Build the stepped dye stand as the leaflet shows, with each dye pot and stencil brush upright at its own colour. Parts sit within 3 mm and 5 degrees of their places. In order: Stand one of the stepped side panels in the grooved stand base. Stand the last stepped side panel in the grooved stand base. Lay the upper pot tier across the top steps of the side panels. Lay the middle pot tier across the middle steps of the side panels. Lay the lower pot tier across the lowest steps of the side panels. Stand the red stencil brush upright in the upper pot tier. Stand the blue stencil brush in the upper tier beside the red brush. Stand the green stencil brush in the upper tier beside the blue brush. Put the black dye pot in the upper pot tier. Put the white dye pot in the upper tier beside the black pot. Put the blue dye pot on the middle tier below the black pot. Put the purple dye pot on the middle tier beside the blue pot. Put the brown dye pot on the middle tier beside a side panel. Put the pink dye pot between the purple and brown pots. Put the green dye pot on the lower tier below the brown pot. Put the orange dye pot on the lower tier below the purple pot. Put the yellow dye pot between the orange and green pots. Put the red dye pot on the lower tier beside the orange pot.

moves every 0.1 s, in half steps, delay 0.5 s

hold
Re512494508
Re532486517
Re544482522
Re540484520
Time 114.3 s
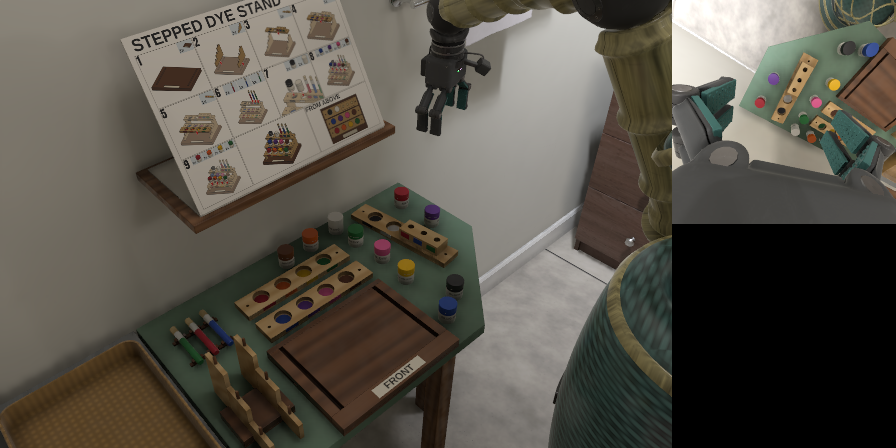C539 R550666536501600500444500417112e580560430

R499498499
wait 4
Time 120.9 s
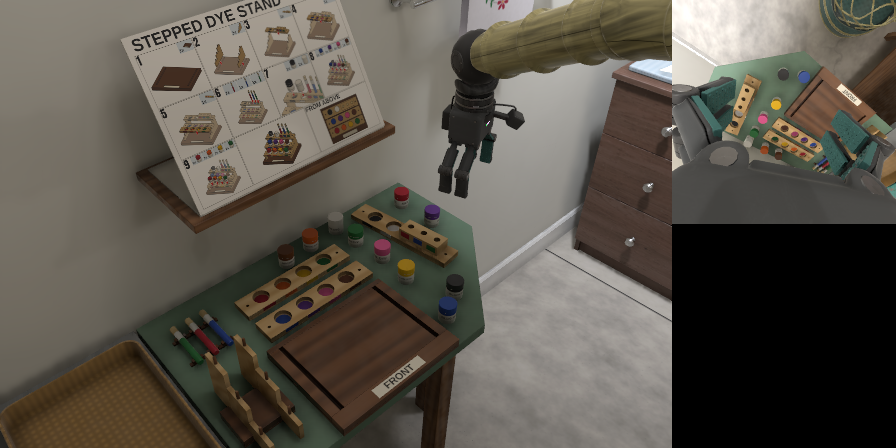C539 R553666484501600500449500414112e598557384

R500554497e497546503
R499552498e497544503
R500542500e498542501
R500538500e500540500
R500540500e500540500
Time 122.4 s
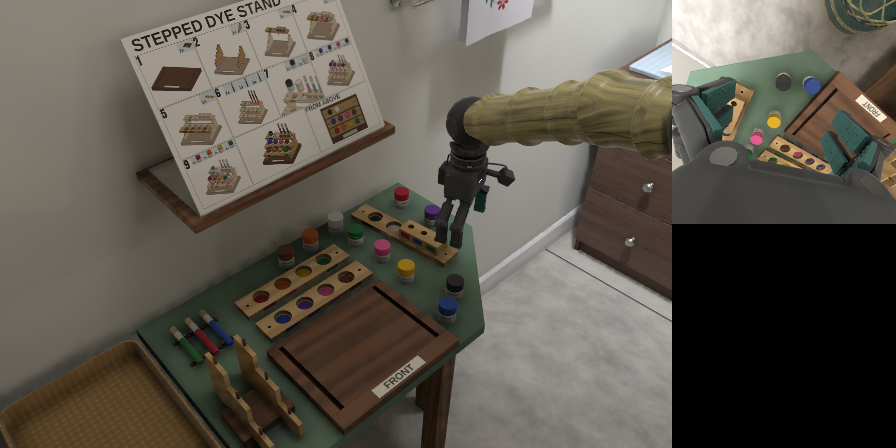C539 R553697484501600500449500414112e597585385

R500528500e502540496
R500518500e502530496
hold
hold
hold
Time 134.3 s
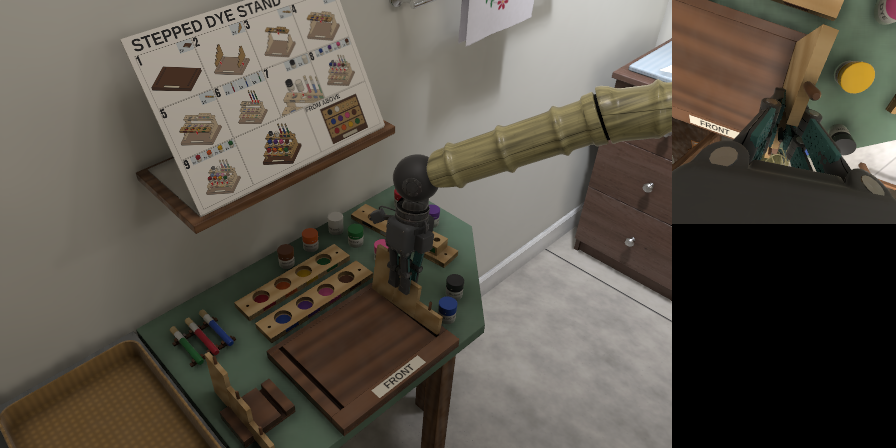C539 R525723474493599488576513564009e634614450

R499504498
hold
R497502500
hold
hold
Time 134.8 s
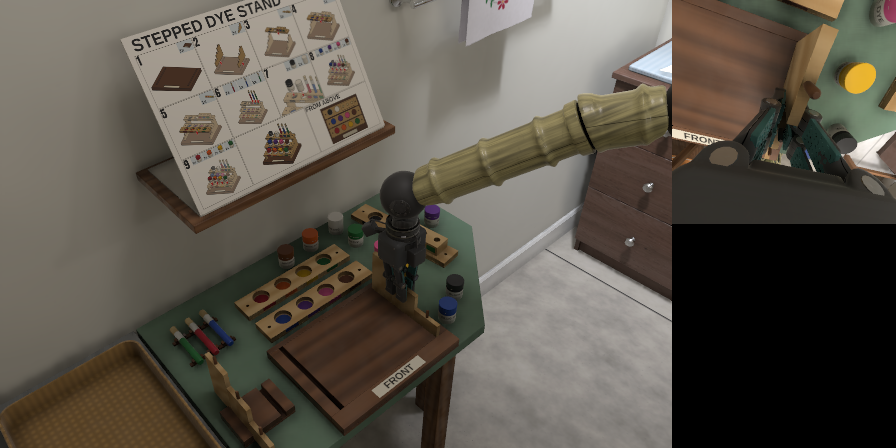C539 R524726473500600500576500565009e625611442

R500500500
hold
hold
hold
hold
hold
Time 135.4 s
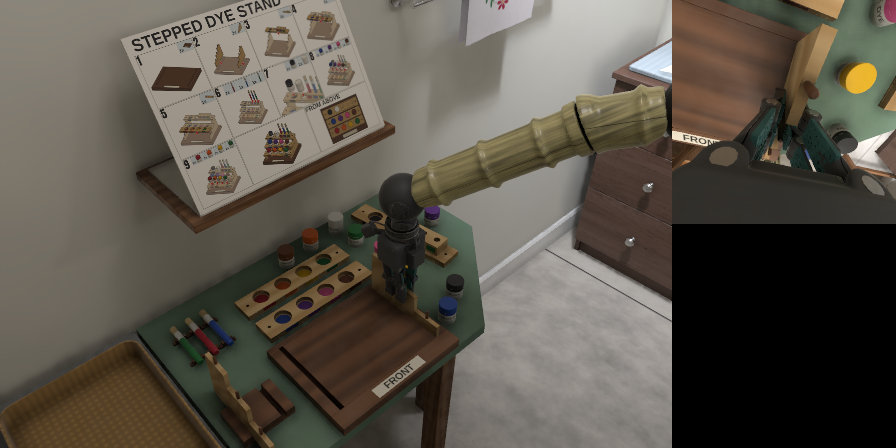C539 R523726472500600501576499565008e625611442

hold
hold
R500500500500500500517
hold
hold
R499500498
R499500498
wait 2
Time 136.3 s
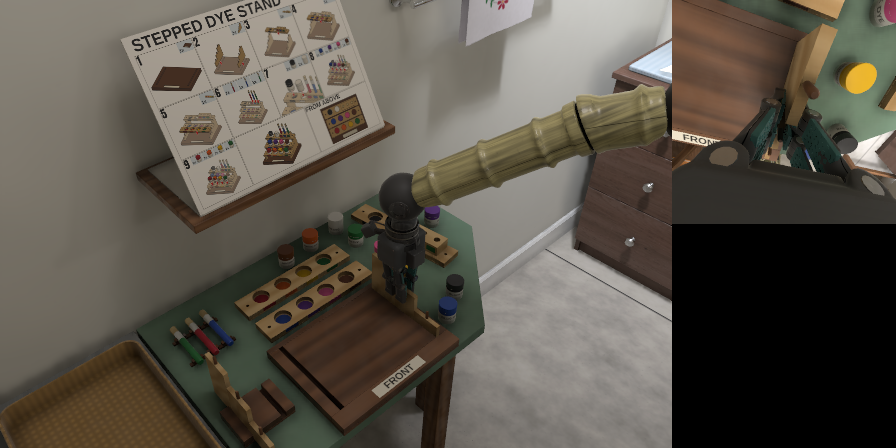C539 R523726473500600500576500565013e625611442

R500490500
R500472500
R499452498
R500438497
R498436494502502499500
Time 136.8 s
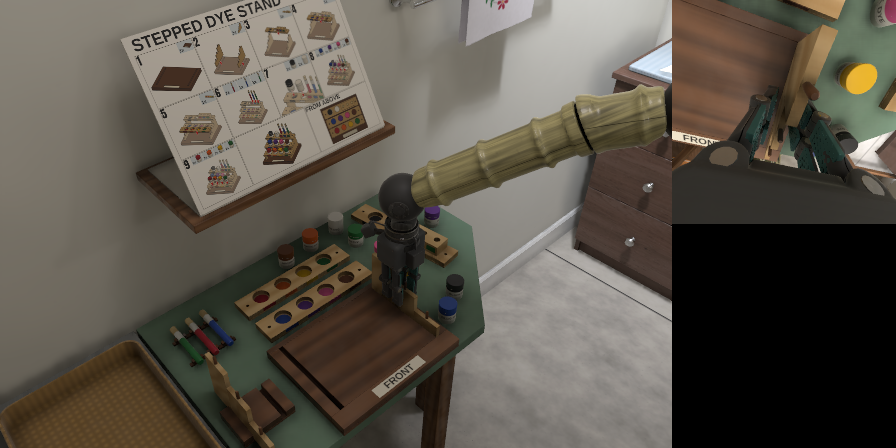C539 R523726472500600500576500565026e625611442

R494442489
R481452479503502497500
R466466468
R444478453e452494466
R421490437500500500503
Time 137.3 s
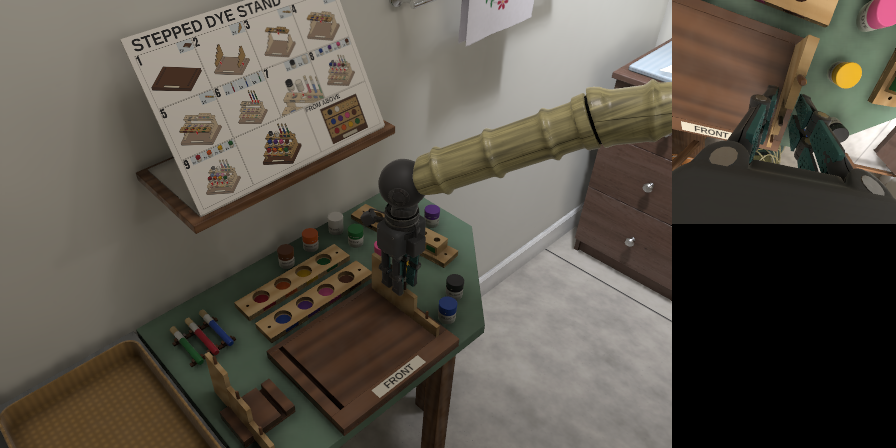C539 R523715472500600501577500564026e629608439

R407496426500500500503
R400498421
R402498422498498501500
R403500421e419514463
R402500422e418518458
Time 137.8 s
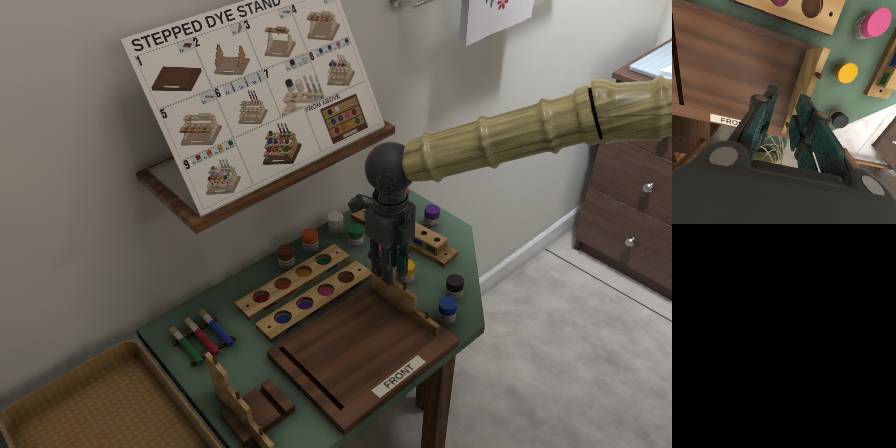C539 R514705464501600502577498563026e620606431

R400500421498500501500e417522461
R400500421e417526461
R402500422e419532460
R405500423500498503500e422536460
R407500426e425538461
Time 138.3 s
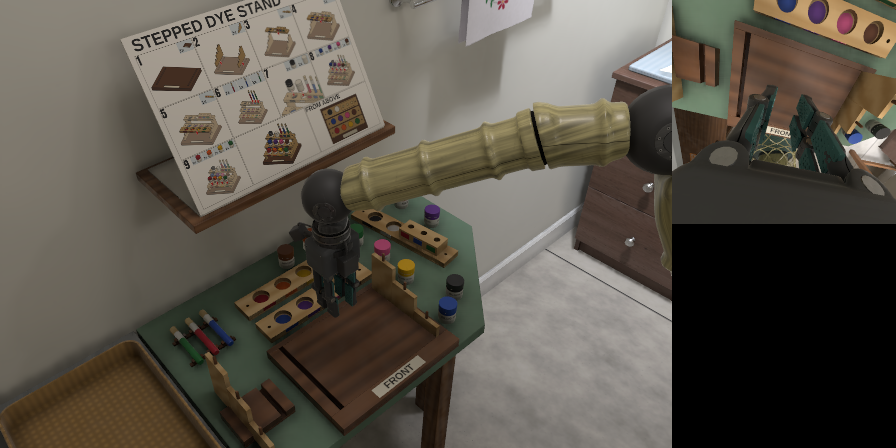C539 R490705445502600502577498564029e601609423

R420500436497500503500e434536466
R439500449
R459500469
R476500483
R488498492
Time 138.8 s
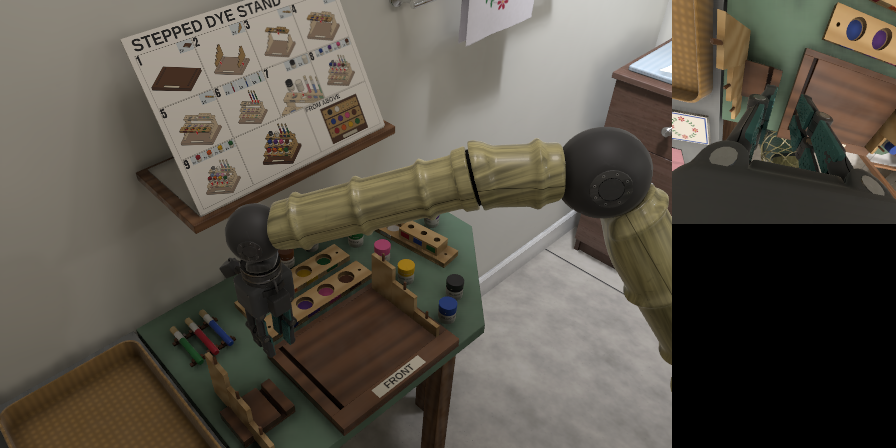C539 R463705423502600501576498564029e578617411

hold
R499500498
hold
R500500500
hold
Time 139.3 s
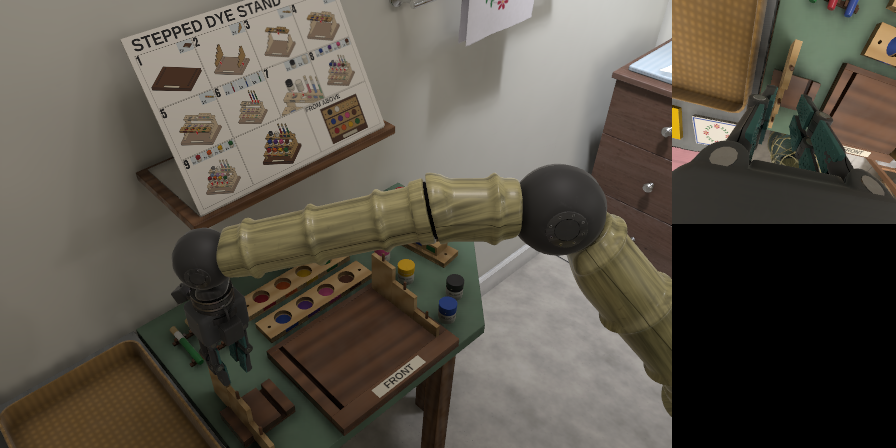C539 R447705411501600500576499565029e565625405

hold
hold
R500518500
R500540500
R500564500
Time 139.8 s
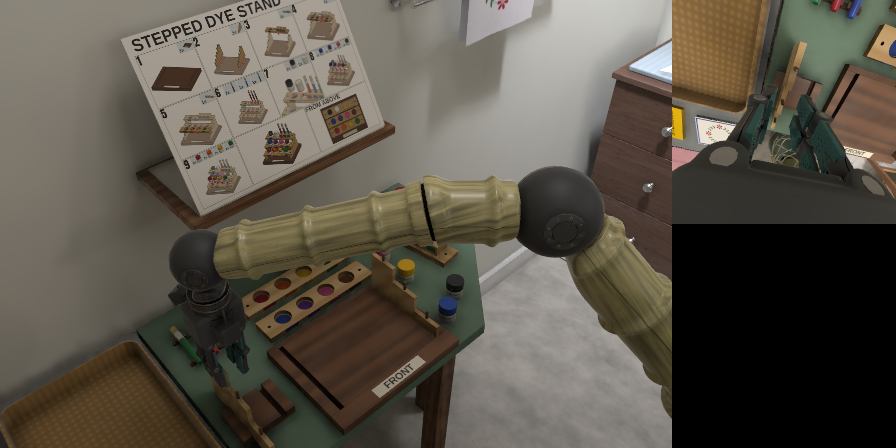C539 R447705411500600500576500565029e565625405

R500574500
R501570502
R500560500
R500540500
R500520500
R502506499
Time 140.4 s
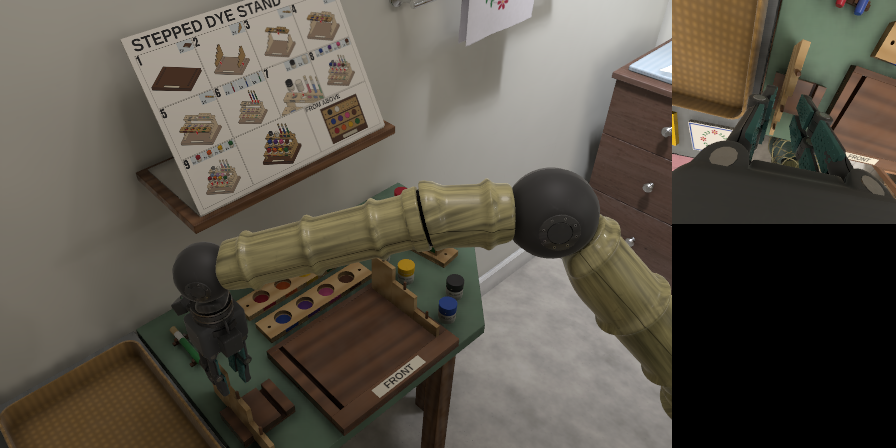C539 R447715411501600500576500565029e563627406

hold
hold
R500498500501500502471
hold
hold
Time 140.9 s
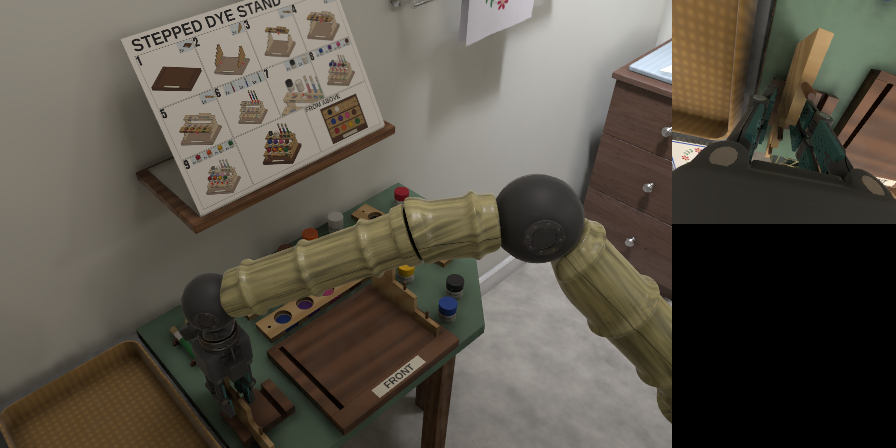C539 R447727411501600500576500565029e561629407

hold
hold
hold
hold
hold
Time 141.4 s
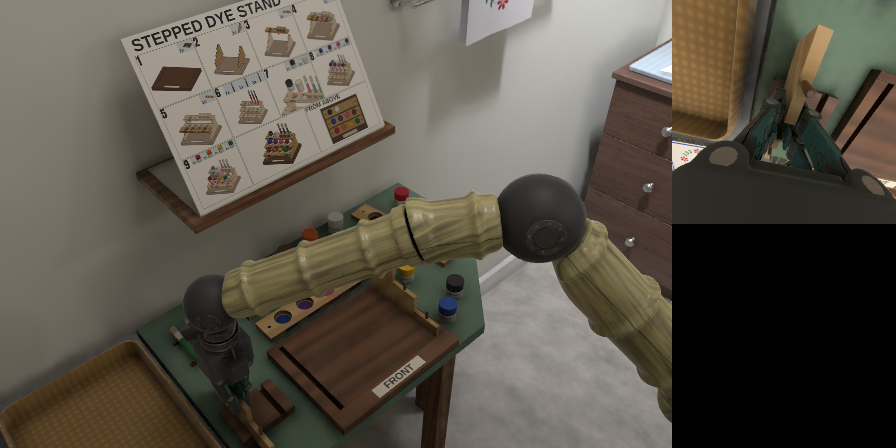C539 R447727411500600500576500565008e561629407

R500484500
R500468500
R504458502
R511462507498500501500
R526472520495500504500e533476515
R546482535494500505500
R569488550489500506500
R583494562486500508500
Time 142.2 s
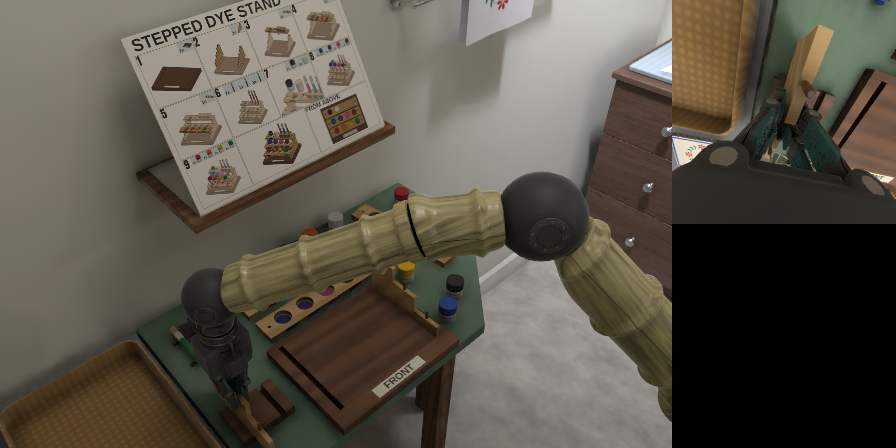C539 R447721411500600501576500565008e563628407

R587496563486500508500
R582498557488500507500
R562504542489500506500
R542510530494500505500e543494535
R521514517
